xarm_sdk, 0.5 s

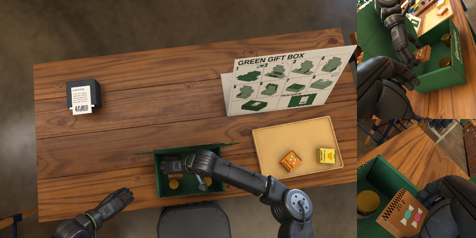R 483 65 882, -1 0 -100, 1 100 0, 50, tips 12 7 104, 18 70 105, 3 70 105, -10 70 102, -24 67 92. L 388 253 942, 9 -15 -98, -49 85 -18, 52, tips 12 -7 105, 18 -72 105, 4 -72 105, -11 -72 102, -23 -74 92. Base. Camera 518 44 1851, 16 -1 -99, -10 -100 0
right.set_servo_cartesian([483.4, 65.1, 881.9, -180.0, -0.4, 179.6])
right.set_gripper_position(528)
right.move_thumb(11.7, 7.3, 104.4)
right.move_index(17.8, 70.0, 105.3)
right.move_middle(3.3, 70.0, 105.2)
right.move_ring(-10.4, 69.8, 102.2)
right.move_little(-23.6, 67.3, 91.7)
left.set_servo_cartesian([388.1, 252.6, 942.0, -169.7, 0.0, -149.9])
left.set_gripper_position(549)
left.move_thumb(12.3, -7.1, 104.6)
left.move_index(17.6, -71.6, 105.4)
left.move_middle(3.5, -71.9, 105.5)
left.move_ring(-10.9, -72.1, 102.5)
left.move_little(-23.4, -73.7, 92.1)
base.move(0.0, 0.0, 0.0)

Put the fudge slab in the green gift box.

right.set_servo_cartesian([487.3, 67.8, 800.8, -180.2, 0.0, 179.7])
right.set_gripper_position(372)
right.move_thumb(12.7, 21.3, 103.4)
right.move_index(17.8, 62.0, 105.3)
right.move_middle(4.4, 66.0, 105.1)
right.move_ring(-10.4, 67.8, 102.2)
right.move_little(-23.7, 66.8, 91.7)
left.set_servo_cartesian([388.0, 251.6, 942.3, -169.7, 0.1, -149.9])
left.set_gripper_position(552)
left.move_thumb(12.4, -6.8, 104.5)
left.move_index(17.6, -71.8, 105.4)
left.move_middle(3.6, -72.1, 105.5)
left.move_ring(-10.9, -72.3, 102.5)
left.move_little(-23.2, -72.9, 92.1)
